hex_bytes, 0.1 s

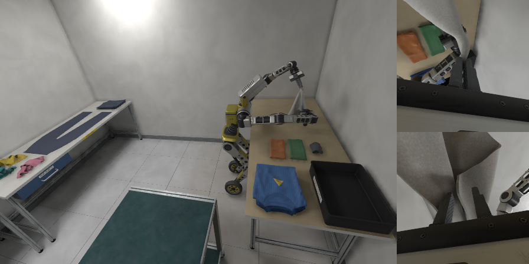R 848 877 1551, 1 11 99, -100 0 1, 34. L 824 655 1589, 25 80 -55, 76 -51 -40, 4. Base. Camera 1913, -7 54 84, 99 13 0

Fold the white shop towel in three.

7FE7FB82F800800800BA9800800800800800800FAA800800800
